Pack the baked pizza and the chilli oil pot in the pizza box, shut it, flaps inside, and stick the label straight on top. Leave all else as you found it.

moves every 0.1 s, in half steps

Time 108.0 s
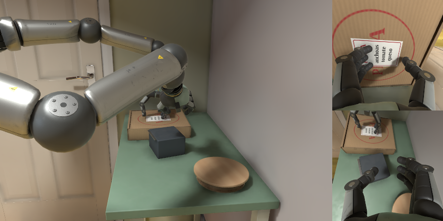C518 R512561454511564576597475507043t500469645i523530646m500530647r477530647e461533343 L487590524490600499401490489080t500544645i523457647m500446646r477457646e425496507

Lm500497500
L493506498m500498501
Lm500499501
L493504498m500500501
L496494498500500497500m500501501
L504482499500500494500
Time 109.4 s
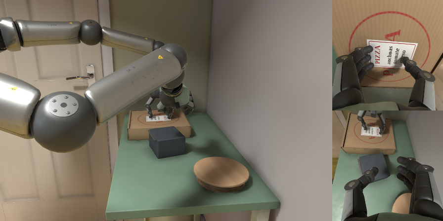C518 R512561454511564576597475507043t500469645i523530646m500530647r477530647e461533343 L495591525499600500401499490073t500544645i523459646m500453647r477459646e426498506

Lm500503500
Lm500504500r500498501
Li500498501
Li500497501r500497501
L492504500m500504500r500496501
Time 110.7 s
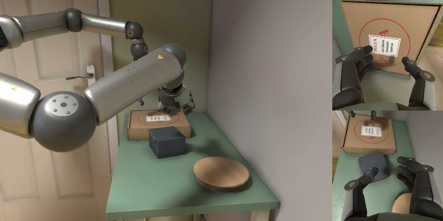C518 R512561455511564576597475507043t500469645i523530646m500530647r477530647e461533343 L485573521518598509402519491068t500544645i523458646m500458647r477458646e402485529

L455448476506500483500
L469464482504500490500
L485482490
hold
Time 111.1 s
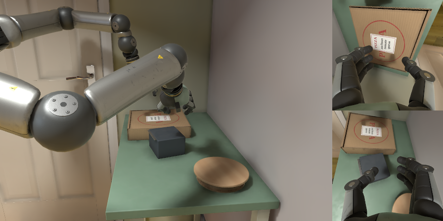C518 R512561455511564576597475507043t500469645i523530646m500530647r477530647e461533343 L479565518527596513404528491068t500544645i523458646m500458647r477458646e392483535

L499498499500500500500
hold
hold
hold
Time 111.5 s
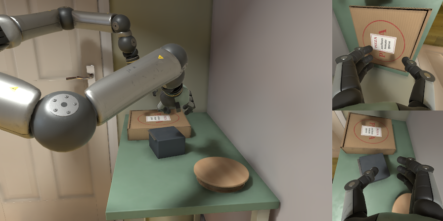C518 R512561455511564576597475507043t500469645i523530646m500530647r477530647e461533343 L479565518527595513404528491068t500544645i523458646m500458647r477458646e392483535

hold
hold
hold
hold
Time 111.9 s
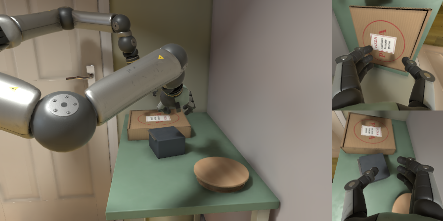C518 R513561455511564576597475507043t500469645i523530646m500530647r477530647e461533343 L479565518527596513404528491068t500544645i523458646m500458647r477458646e392483535

L497498497
hold
hold
hold
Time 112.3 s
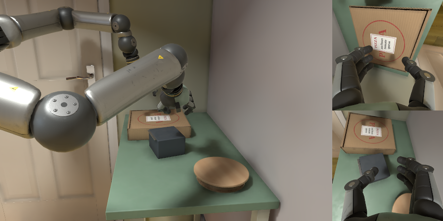C518 R512561455511564576597475507043t500469645i523530646m500530647r477530647e461533343 L479565518527596513404528491068t500544645i523458646m500458647r477458646e392483535

done
